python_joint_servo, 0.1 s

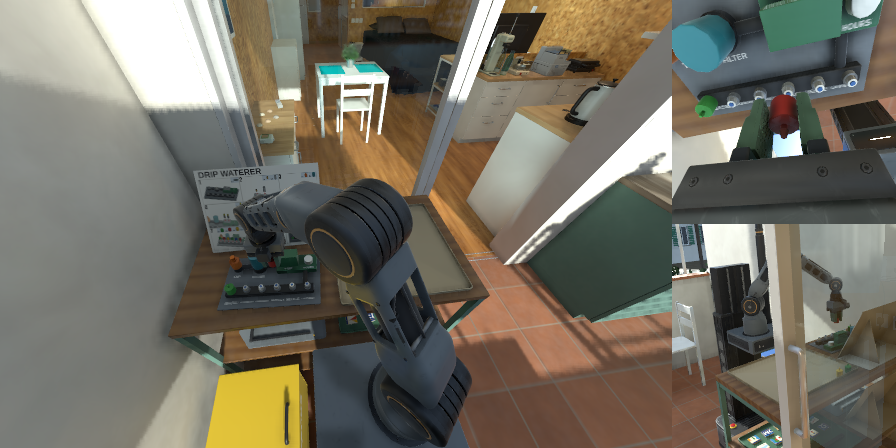R joints -40 26 100 0 54 45, 414 298 139, 0 0 -100, -8 -100 0, 27. Torso joints 486. Base. Head -7 47. Camera 19 157 693, 68 -8 -73, -12 -99 0
arm.servo_j([-0.702, 0.453, 1.745, -0.007, 0.944, 0.787])
arm.gripper.move(0.027)
torso.move(0.486)
base.move(0.000, 0.000, 0.000)
head.move(-0.123, 0.819)

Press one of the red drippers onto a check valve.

arm.servo_j([-0.816, 0.542, 1.627, -0.001, 0.967, 0.891])
arm.gripper.move(0.000)
